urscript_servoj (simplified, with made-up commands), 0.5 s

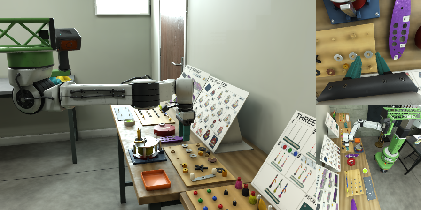R joints 32 92 -98 91 92 -82 63, 920 63 64, -1 0 -100, 7 100 0, 43. Torso joints 324. Base. Camera 373 -1069 564, 34 90 -27, 94 -35 -1
servoj([0.5526, 1.6078, -1.7097, 1.5853, 1.6097, -1.4349, 1.1007])
rq_move(139)
set_torso([0.324])
set_base([0.000, 0.000, 0.0000])

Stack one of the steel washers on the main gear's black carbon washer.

servoj([0.5441, 1.5942, -1.7185, 1.5661, 1.5912, -1.4249, 1.0951])
set_base([0.000, 0.000, 0.0003])
